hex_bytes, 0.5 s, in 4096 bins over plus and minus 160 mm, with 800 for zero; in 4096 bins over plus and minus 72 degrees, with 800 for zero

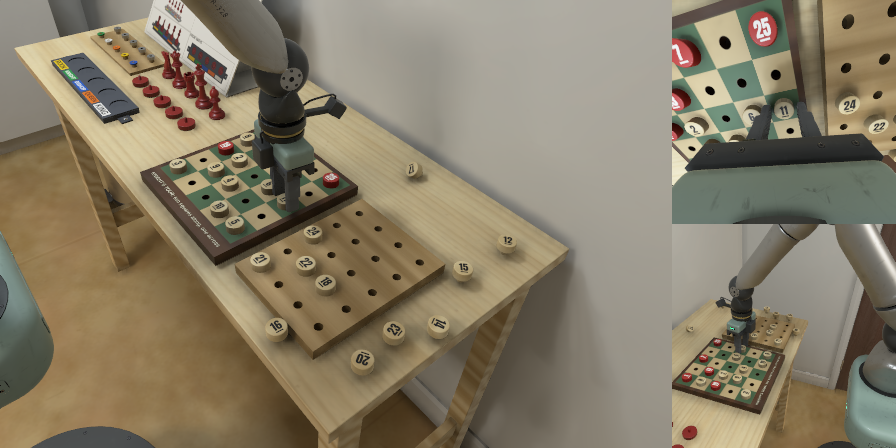R -63 548 660, 0 100 0, 52 0 -85, 37. Camera 588, 2 68 74, 100 -4 0

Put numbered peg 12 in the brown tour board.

94F94669D7FB821816A9A
